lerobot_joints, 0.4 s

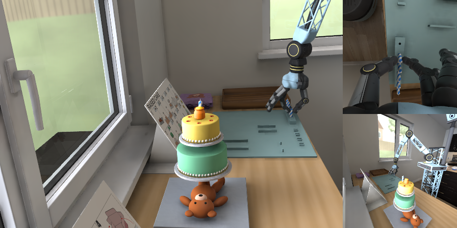R joints 27 42 5 117 1 17 -45, 610 -210 847, 9 3 -100, 93 35 9, 7, tips 0 -16 175, 30 106 171, 0 14 177, -30 106 171. Torso joints 557. Camera 235 1447 1398, 51 -81 -31, -86 -51 -9
{"j1.pos": 26.6, "j2.pos": 42.1, "j3.pos": 4.9, "j4.pos": 117.4, "j5.pos": 0.8, "j6.pos": 16.5, "j7.pos": -44.6, "grip.pos": 5, "thumb_x.pos": 0.0, "thumb_y.pos": -16.3, "thumb_z.pos": 175.4, "index_x.pos": 30.3, "index_y.pos": 105.5, "index_z.pos": 170.5, "middle_x.pos": 0.0, "middle_y.pos": 14.2, "middle_z.pos": 177.4, "ring_x.pos": -30.3, "ring_y.pos": 106.2, "ring_z.pos": 170.7, "t1.pos": 557.0}

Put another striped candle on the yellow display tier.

{"j1.pos": 26.3, "j2.pos": 38.9, "j3.pos": 5.2, "j4.pos": 118.0, "j5.pos": 0.8, "j6.pos": 19.1, "j7.pos": -44.4, "grip.pos": 0, "thumb_x.pos": 0.0, "thumb_y.pos": -10.3, "thumb_z.pos": 173.1, "index_x.pos": 30.3, "index_y.pos": 95.3, "index_z.pos": 175.3, "middle_x.pos": 0.0, "middle_y.pos": 3.0, "middle_z.pos": 172.7, "ring_x.pos": -30.3, "ring_y.pos": 99.1, "ring_z.pos": 175.1, "t1.pos": 557.1}
